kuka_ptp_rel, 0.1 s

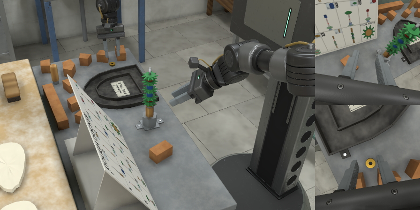R joints 91 74 -110 92 -61 12 -144, 447 -525 64, 8 25 -96, 95 -31 0, 38. L joints 103 24 -113 129 -36 -43 -45, 508 21 213, 56 -53 -64, -69 -72 0, 34. Torso joints 744. Base. Camera 1104 833 985, -43 -65 -62, -84 54 2

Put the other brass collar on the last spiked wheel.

R: PTP_REL {A1 -0.11, A2 -0.02, A3 -0.02, A4 -0.27, A5 0.08, A6 0.11, A7 -0.22}
L: PTP_REL {A1 0.00, A2 -0.05, A3 0.00, A4 -0.05, A5 -0.02, A6 0.03, A7 0.03}
